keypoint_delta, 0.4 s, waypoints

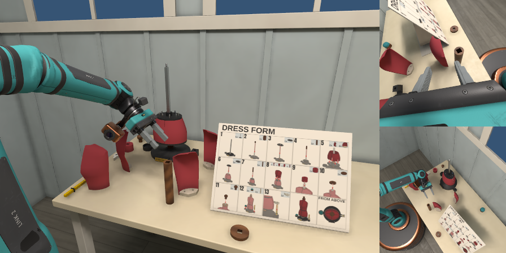R -114 376 804, 66 68 -31, -43 2 -90, 56. Base. Camera 582, -1 37 93, 100 2 0

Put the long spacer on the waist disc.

R521513446496500474479497483 B500500500
